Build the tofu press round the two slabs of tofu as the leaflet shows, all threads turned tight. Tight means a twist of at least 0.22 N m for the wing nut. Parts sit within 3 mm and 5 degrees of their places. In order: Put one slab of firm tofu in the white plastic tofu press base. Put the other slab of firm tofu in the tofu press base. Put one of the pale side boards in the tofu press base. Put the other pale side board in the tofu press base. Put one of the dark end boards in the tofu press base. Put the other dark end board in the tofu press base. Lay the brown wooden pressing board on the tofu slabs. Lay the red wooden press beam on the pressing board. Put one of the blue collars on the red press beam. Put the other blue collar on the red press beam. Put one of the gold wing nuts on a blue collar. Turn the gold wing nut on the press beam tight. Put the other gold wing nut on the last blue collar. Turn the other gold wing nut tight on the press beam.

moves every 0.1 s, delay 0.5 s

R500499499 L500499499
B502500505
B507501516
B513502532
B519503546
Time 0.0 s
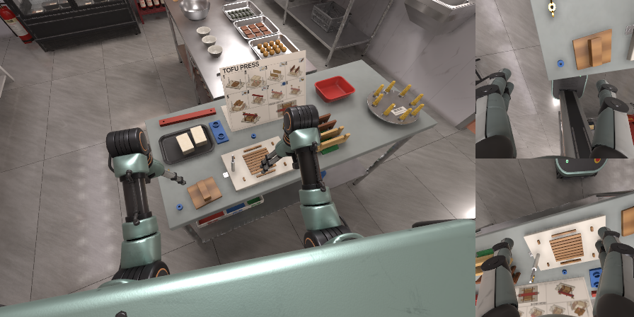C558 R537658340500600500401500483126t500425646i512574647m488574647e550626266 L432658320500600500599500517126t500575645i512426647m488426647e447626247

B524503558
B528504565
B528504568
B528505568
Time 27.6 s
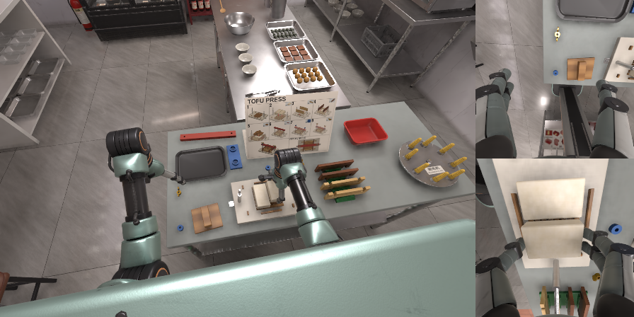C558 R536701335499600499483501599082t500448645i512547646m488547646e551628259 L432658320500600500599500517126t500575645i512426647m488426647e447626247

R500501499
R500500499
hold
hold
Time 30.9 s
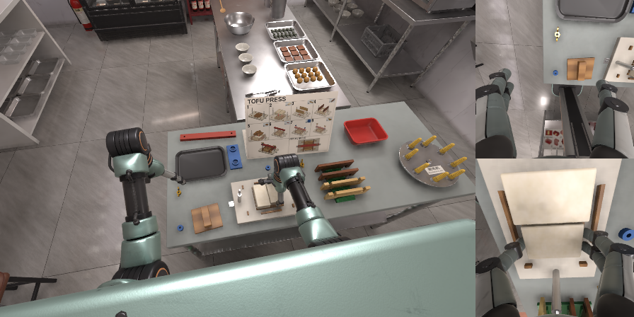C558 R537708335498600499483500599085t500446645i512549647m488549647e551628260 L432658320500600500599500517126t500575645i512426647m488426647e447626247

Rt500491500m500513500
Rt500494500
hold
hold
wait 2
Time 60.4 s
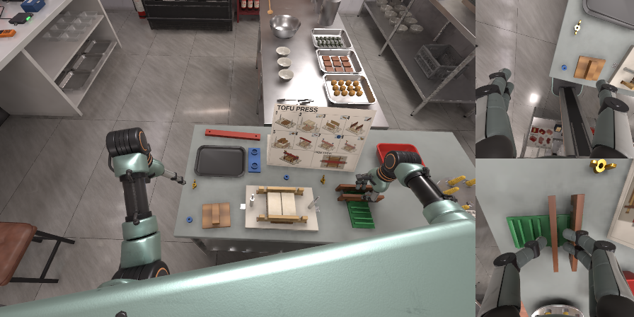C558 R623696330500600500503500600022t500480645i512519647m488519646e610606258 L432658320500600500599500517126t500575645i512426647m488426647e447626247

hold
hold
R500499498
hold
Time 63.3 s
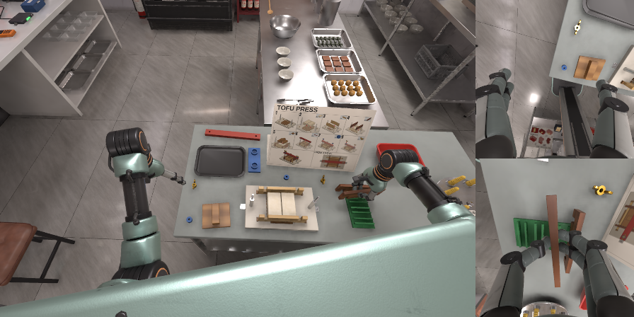C558 R615689328501600501483500599006t500488645i512511646m488511647e613603253 L431658320500600500599500517126t500575645i512426647m488426647e446626247

R457486490500470501500
R456491490500470500500
R455494490500470500500
R456496489499470500500
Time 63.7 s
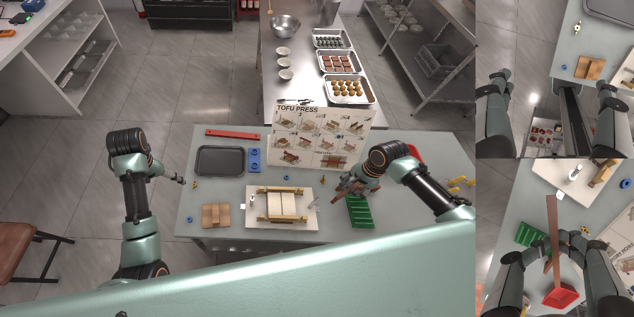C558 R597675325500600500444500583006t500488645i512511646m488511647e617599249 L431658320500600500599500517126t500575645i512426647m488426647e447626247

R461501490500473500500
R467509492500478500500
R478519494500485500500
R489529497500492500500
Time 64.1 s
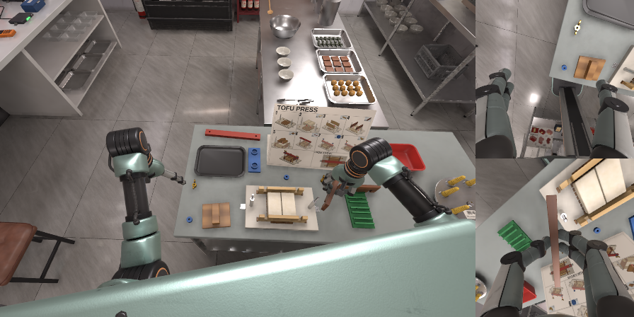C558 R576668320500600501410499544006t500488645i512511646m488511647e603612245 L432657321500600500599500517126t500575645i512426647m488426647e447626247

R496532498500496500500
R499529499
R500521499
R499513498
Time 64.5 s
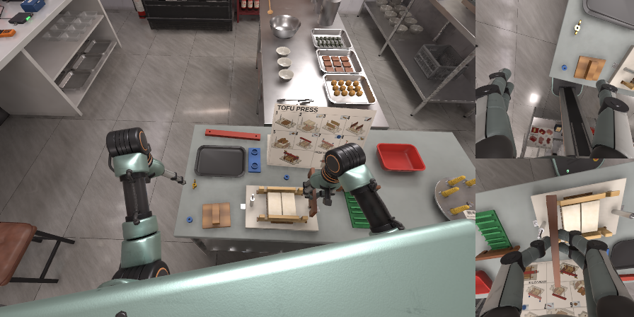C558 R561671317499600500400499509006t500488645i512511646m488511647e584624241 L432658321500600500599500517126t500575645i512426647m488426647e447626247

R499506498
R500501499
hold
hold
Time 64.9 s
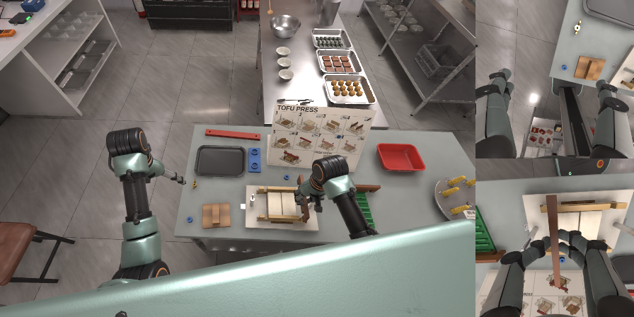C558 R559683316499600499400500503006t500488645i512511646m488511647e578625239 L432658321500600500599500517126t500575645i512426647m488426647e447626247

hold
hold
R500500499501500501500
R500502499501501502500
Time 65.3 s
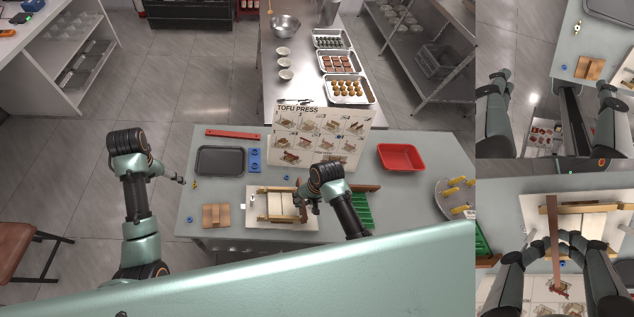C558 R559687316499600500400499503006t500488645i512511646m488511647e577626239 L432658321500600500599500517126t500575645i512426647m488426647e447626247

R501506499501501502500
R501511499501500502500
R500514499
R500516499
R499517499
R499517499
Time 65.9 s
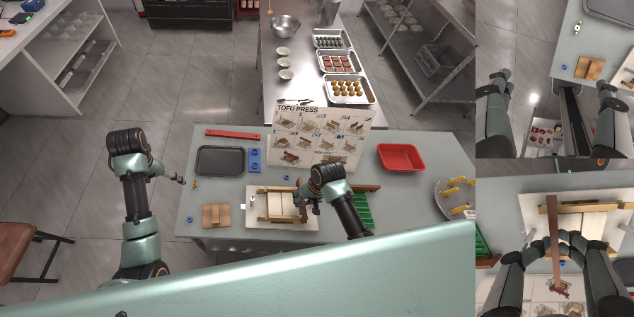C558 R559688316498600500400498504006t500488645i512511646m488511647e578625238 L432658321500600500599500517126t500575645i512426647m488426647e447626247

R499515499
R500513499
R500509499
R500505500
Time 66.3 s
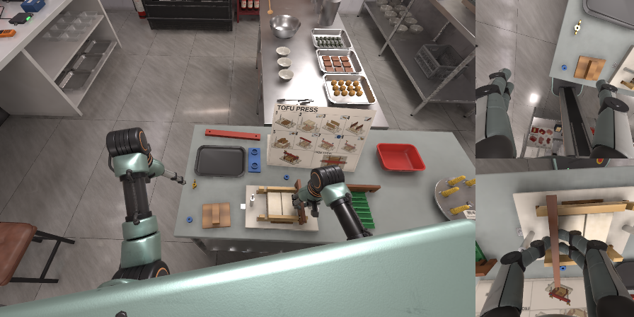C558 R559694316496600501400496504006t500488645i512511646m488511647e577626238 L432658321500600500599500517126t500575645i512426647m488426647e447626247

hold
hold
hold
Rt500510496i500491497m500491497
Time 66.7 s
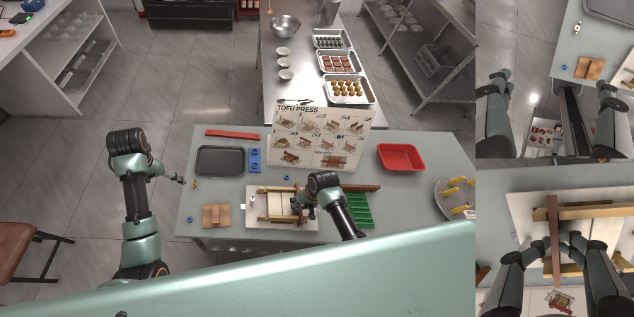C558 R559702316496600501400496504006t500488645i512511646m488511647e575626239 L432658321500600500599500517126t500575645i512426647m488426647e447626247

Rt500499500i500499500m500499500
Rt500498500i500501500m500501500
Rt500498500i500503500m500503500
Rt500497499i500504499m500504499
Rt500493500i500509500m500509500
Rt500493500i500508500m500508500
hold
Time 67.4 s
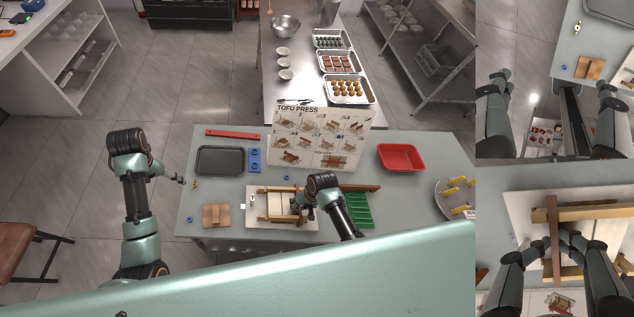C558 R559703316496600501400496504007t500487645i512511647m488512647e574627239 L432658321500600500599500517126t500575645i512426647m488426647e447626247

hold
hold
R500496499
R500490499
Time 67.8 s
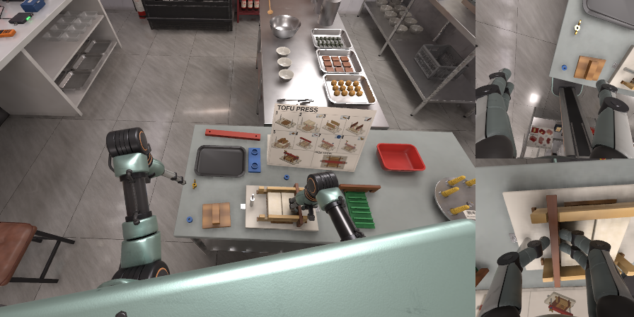C558 R559703316496600501400496504019t500481645i512517647m488517647e574626239 L432658321500600500599500517126t500575645i512426647m488426647e447626247

R499480499
R499469498
R500461499500501500500
R502457499500502500500
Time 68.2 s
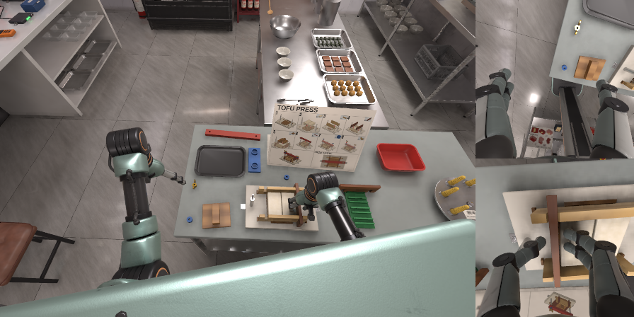C558 R559703316496600501400496504027t500478645i512521647m488522647e574626239 L432658321500600500599500517126t500575645i512426647m488426647e447626247

R508460502499506500500
R518470506499512500500
R529485512499521500500
R540498516499529500500
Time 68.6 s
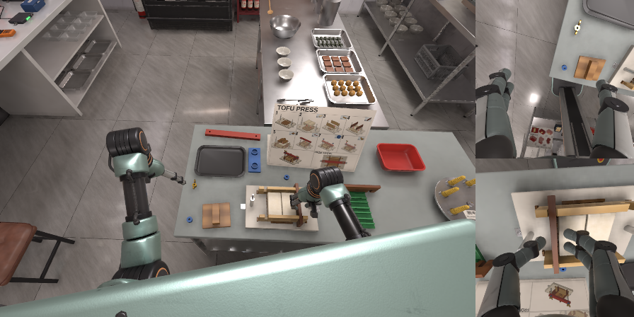C558 R559692316496600502400496504027t500478645i512522647m488522647e577626238 L432658321500600500599500517126t500575645i512426647m488426647e447626247

R547505519499533500500
R550508520499536500500
R550509519499537500500
R550509519499537499500
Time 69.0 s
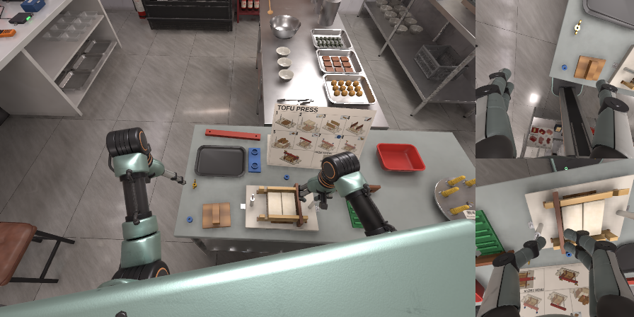C558 R565678319497600502402497518027t500478645i512522647m488522647e588622241 L432658321500600500599500517126t500575645i512426647m488426647e447626247

R551509520499537499500
R550509520500536499500
R548510519500535498500
R543513517500532498500
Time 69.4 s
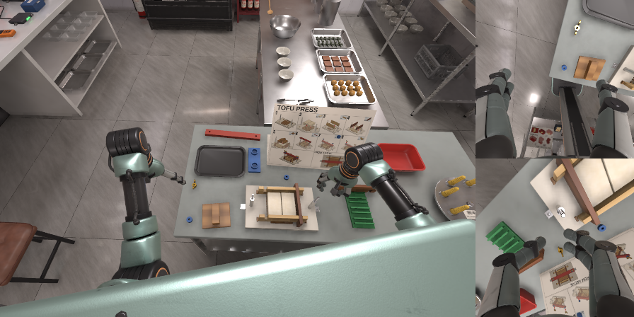C558 R585681327497600501423498564027t500478645i512522647m488522647e603613249 L432657320500600500599500517126t500575645i512426647m488426647e447626247

R534515513500525499500
R522516508500517499500
R511515503501509499500
R503510500
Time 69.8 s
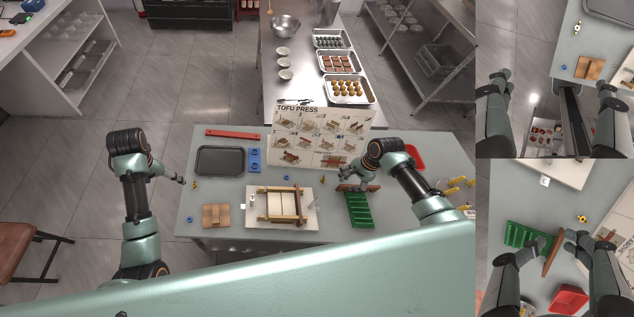C558 R607685336499600500468500595027t500478645i512522647m488522647e608608257 L432658320500600500599500517126t500575645i512426647m488426647e447626247

R499505499
R498501499
hold
hold
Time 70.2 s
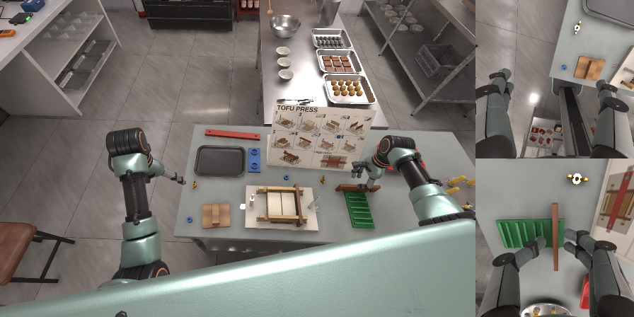C558 R621692342499600500502501600027t500478645i512522647m488522647e605607267 L431658320500600500599500517126t500575645i512426647m488426647e447626247

R499503499t500502499i500498499m500498499
R499509498t500507498i500494498m500493498
R499515498500501499500t500502499i500498499m500497499
R499519499t500508498i500494499m500494499
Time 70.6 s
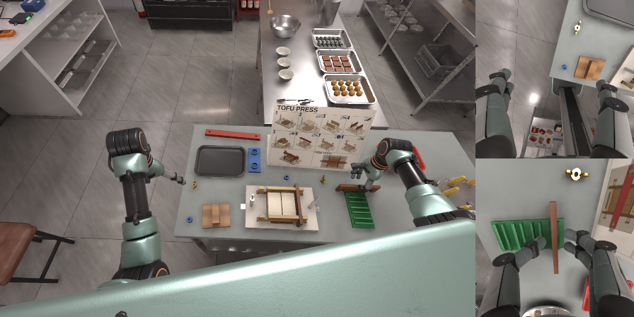C558 R621695342500600500503500600027t500478645i512522647m488522647e603608269 L432658320500600500599500517126t500575645i512426647m488426647e447626247

R499518499500500500500t500499501i500500501m500501501
R499512499t500503500i500498500m500498500
R499505499t500496502i500502501m500502501
hold
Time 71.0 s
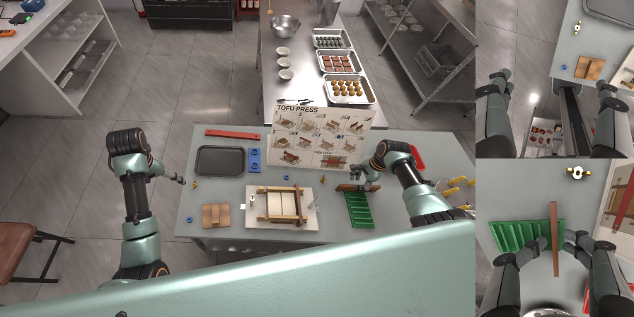C558 R621698342500600500503500600020t500481644i512519646m488518646e602609270 L432658320500600500599500517126t500575645i512426647m488426647e447626247

Rt500497501
hold
Rt500504500i500496500m500496500
Rt500505500m500495500
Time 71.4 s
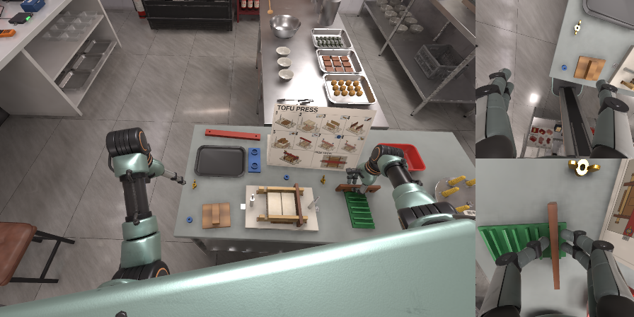C558 R621705341500600500503500600016t500483644i512517646m488517646e597610274 L432658320500600500599500517126t500575645i512426647m488426647e447626247

R499499499t500505500i500495500
Rt500505500i500495500m500495500
Rt500505500i500495500m500495500
Rt500501500i500495500m500495500
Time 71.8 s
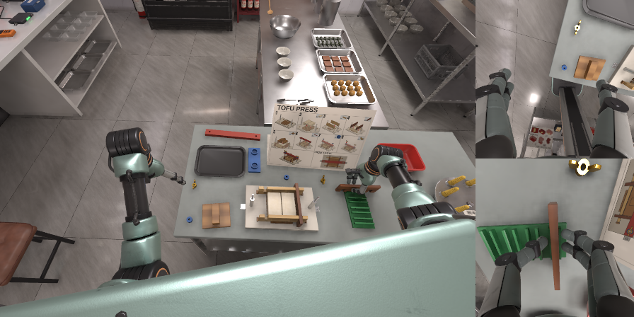C558 R621705342500600500503500600019t500481645i512518646m488517647e597611274 L432658320500600500599500517126t500575645i512426647m488426647e447626247

Rt500505498i500497499m500497499
Rt500513494i500491496m500491496
Rt500521489i500487493m500486493
Rt500521489i500485493m500485492
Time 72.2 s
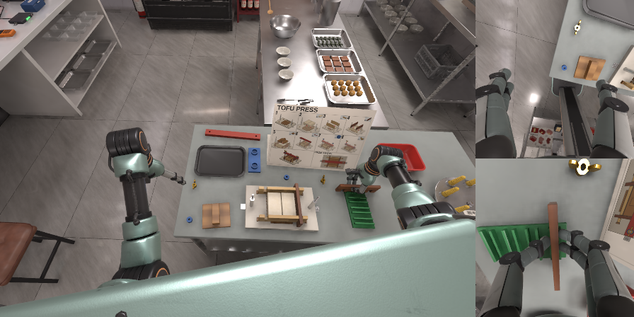C558 R621705342500600500503500600009t500486646i512513647m488513647e597611274 L432658320500600500599500517126t500575645i512426647m488426647e447626247

Rt500521489i500484493m500484492
R499496499
R499493499t500520490
R499488498
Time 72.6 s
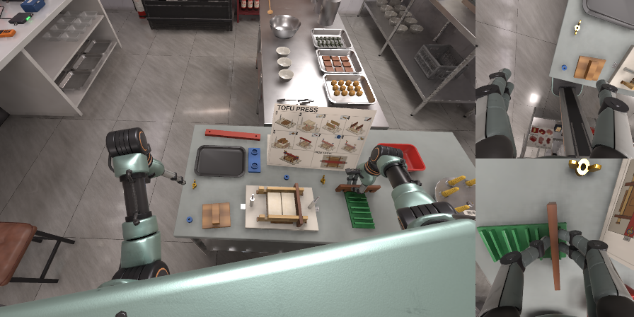C558 R621705342500600500503500600007t500487645i512511647m488511647e597611274 L432658320500600500599500517126t500575645i512426647m488426647e447626247

R499483498500499500500
R496477500500495500500
R490474502500490500500
R484475503500482500500
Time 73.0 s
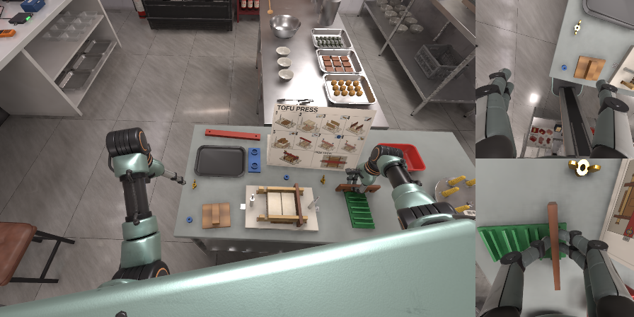C558 R621705342500600500503500600006t500488645i512511646m488511646e597611274 L432657320500600500599500517126t500575645i512426647m488426647e447626247

R478477504500476500500
R474479505500472500500
R473482505499470500500
R476484505499472500500
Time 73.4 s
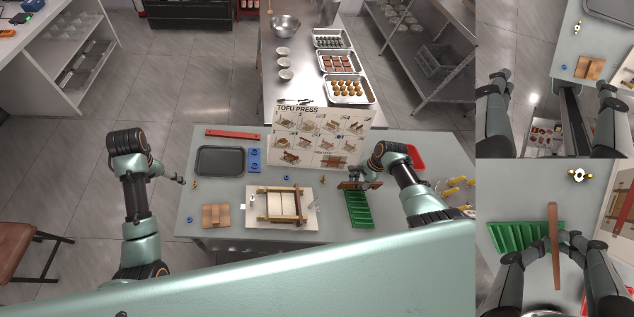C558 R620697342500600500498500600006t500488645i512511646m488511646e601610270 L432657320500600500599500517126t500575645i512426647m488426647e447626247

R479486505500476500500
R484489503500483500500
R490493501500489500500
R495496500
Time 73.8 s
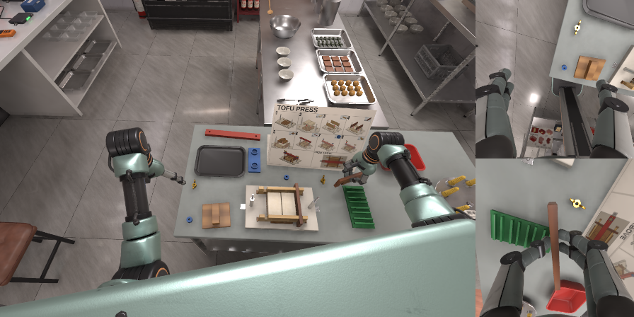C558 R610688344500600500461500592006t500488645i512511646m488511646e602610267 L432658320500600500599500517126t500575645i512426647m488426647e447626247

hold
R499498499500500500500
hold
B500501500
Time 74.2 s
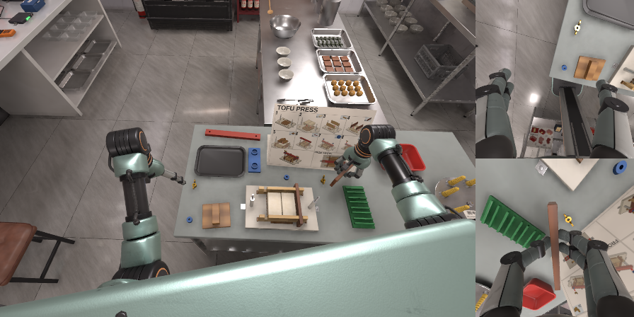C558 R602683347500600500433500574006t500488645i512511646m488511646e600611268 L432658320500600500599500517126t500575645i512426647m488426647e447626247

B499507500
B497518500
B495531501
B493542501
B492551501
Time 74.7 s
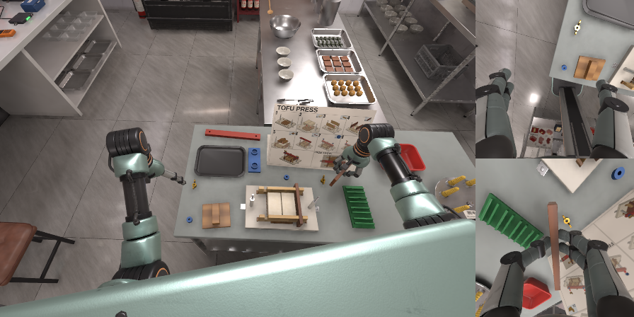C558 R602683347500600500432500573006t500488645i512511646m488511646e599612268 L432658320500600500599500517126t500575645i512426647m488426647e447626247

B491558501
R499498498 B491560501
B490561501
B490559501
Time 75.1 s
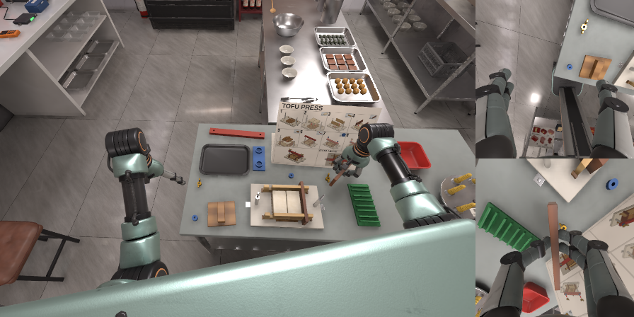C558 R600683346500600500432500573006t500488645i512511646m488511646e597612267 L430657320499600500599501517126t500575645i512426647m488426647e444626246

B491556501
B493547501
B494539501
B496527500
